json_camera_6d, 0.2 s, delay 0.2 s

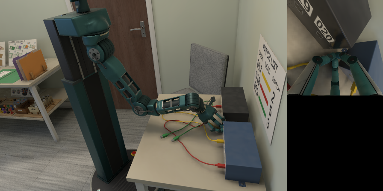R 398 161 1053, 76 63 11, 1 17 -99, 0, tips 0 -6 153, 7 4 154, -10 6 150. Base. Camera 744, -14 -85 -50
{"arm": {"position": [0.398, 0.161, 1.053], "rotation": [0.645, -0.755, -0.123, 0.007, 0.167, -0.986], "gripper": 0.000, "thumb": [0.000, -0.006, 0.153], "index": [0.007, 0.004, 0.154], "middle": [-0.010, 0.006, 0.150]}, "base": [0.000, 0.000, 0.000]}

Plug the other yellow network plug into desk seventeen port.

{"arm": {"position": [0.376, 0.159, 1.060], "rotation": [0.645, -0.754, -0.123, 0.008, 0.168, -0.986], "gripper": 0.000, "thumb": [0.000, 0.003, 0.149], "index": [-0.006, -0.003, 0.147], "middle": [-0.007, 0.004, 0.149]}, "base": [0.000, 0.000, 0.000]}
